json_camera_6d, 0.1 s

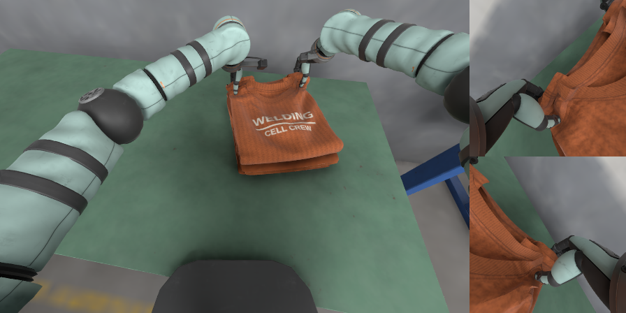R 220 -257 610, 2 60 80, -16 -79 60, 21, tips 13 22 105, 17 56 106, 3 56 106. L 3 -226 593, 1 60 80, 2 80 -60, 21, tips 12 -22 104, 18 -56 105, 3 -56 105. Base. Head 0 45. Camera 470, 0 -53 -85
{"right": {"position": [0.220, -0.257, 0.610], "rotation": [-0.987, 0.138, -0.084, -0.161, -0.785, 0.598], "gripper": 0.021, "thumb": [0.013, 0.022, 0.105], "index": [0.017, 0.056, 0.106], "middle": [0.003, 0.056, 0.106]}, "left": {"position": [0.003, -0.226, 0.593], "rotation": [1.000, -0.022, 0.010, 0.023, 0.799, -0.601], "gripper": 0.021, "thumb": [0.012, -0.022, 0.104], "index": [0.018, -0.056, 0.105], "middle": [0.003, -0.056, 0.105]}, "base": [0.000, 0.000, 0.000], "head": [0.001, 0.786]}

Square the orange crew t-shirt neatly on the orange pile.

{"right": {"position": [0.219, -0.260, 0.612], "rotation": [-0.987, 0.139, -0.084, -0.161, -0.791, 0.591], "gripper": 0.025, "thumb": [0.013, 0.019, 0.105], "index": [0.017, 0.060, 0.106], "middle": [0.003, 0.060, 0.105]}, "left": {"position": [0.002, -0.229, 0.595], "rotation": [1.000, -0.022, 0.010, 0.024, 0.802, -0.596], "gripper": 0.026, "thumb": [0.012, -0.019, 0.104], "index": [0.018, -0.060, 0.105], "middle": [0.003, -0.060, 0.105]}, "base": [0.000, 0.000, 0.000], "head": [0.001, 0.784]}
